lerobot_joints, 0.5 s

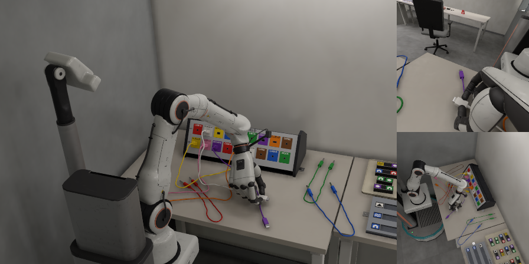R joints 18 18 112 -57 92 154, 418 -277 18, 12 -38 -92, -99 -6 -10, 5, tips 24 48 154, 25 85 157, 9 63 90, -14 59 80, -31 59 73. Torso joints 362. Base. Camera -1021 -693 1178, 79 36 -50, 38 -92 -7
{"j1.pos": 18.2, "j2.pos": 17.7, "j3.pos": 112.5, "j4.pos": -56.9, "j5.pos": 91.8, "j6.pos": 153.8, "grip.pos": 3, "thumb_x.pos": 24.0, "thumb_y.pos": 47.9, "thumb_z.pos": 154.0, "index_x.pos": 25.2, "index_y.pos": 84.6, "index_z.pos": 156.6, "middle_x.pos": 9.3, "middle_y.pos": 63.0, "middle_z.pos": 89.7, "ring_x.pos": -14.2, "ring_y.pos": 59.4, "ring_z.pos": 80.4, "little_x.pos": -30.9, "little_y.pos": 58.9, "little_z.pos": 72.7, "t1.pos": 362.0, "forward.pos": 0.0, "left.pos": 0.0, "turn_left.pos": 0.0}

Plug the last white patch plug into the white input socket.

{"j1.pos": 10.6, "j2.pos": 11.8, "j3.pos": 108.3, "j4.pos": -61.4, "j5.pos": 95.0, "j6.pos": 120.8, "grip.pos": 0, "thumb_x.pos": 26.1, "thumb_y.pos": 62.8, "thumb_z.pos": 147.7, "index_x.pos": 28.3, "index_y.pos": 70.1, "index_z.pos": 149.3, "middle_x.pos": 9.3, "middle_y.pos": 64.1, "middle_z.pos": 88.6, "ring_x.pos": -14.4, "ring_y.pos": 61.7, "ring_z.pos": 79.1, "little_x.pos": -30.5, "little_y.pos": 59.2, "little_z.pos": 72.0, "t1.pos": 362.1, "forward.pos": 0.2, "left.pos": 0.1, "turn_left.pos": 0.0}
